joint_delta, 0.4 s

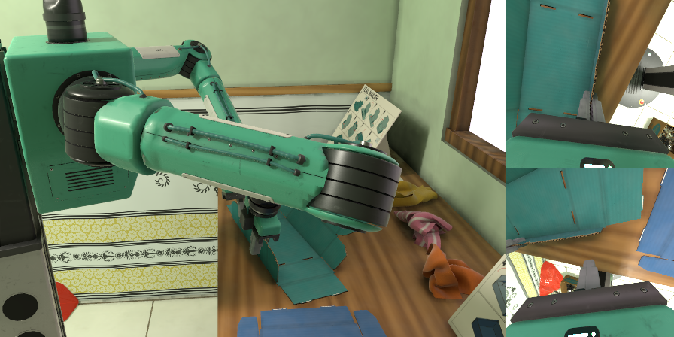R joints 83 50 -114 130 -108 55 -92, 378 -142 101, -5 28 -96, -8 -96 -27, 0. L joints 88 31 -125 114 76 -42 -8, 442 72 47, -4 -28 -96, -100 7 3, 2. Torso joints 690. Base. Camera 16 -983 674, 36 85 -38, 92 -40 -1

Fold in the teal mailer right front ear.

R420517500526233480591500 L495500498498494502503498 T499 B500500500
